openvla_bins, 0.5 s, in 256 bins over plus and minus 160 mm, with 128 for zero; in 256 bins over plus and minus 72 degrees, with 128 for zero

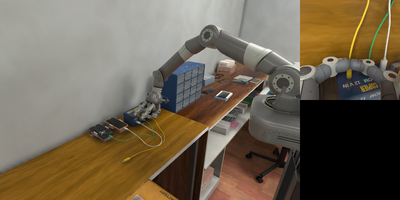R 5 116 1256, -21 96 16, -64 -1 -77, 0, tips 0 -11 159, 30 126 155, 0 7 161, -30 126 155. Base. Camera 661, -1 -91 -41

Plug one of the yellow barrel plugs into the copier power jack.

125 127 130 128 128 128 0 128 128 128 128 128 128 128 128 128 128 128 128 128 128 128
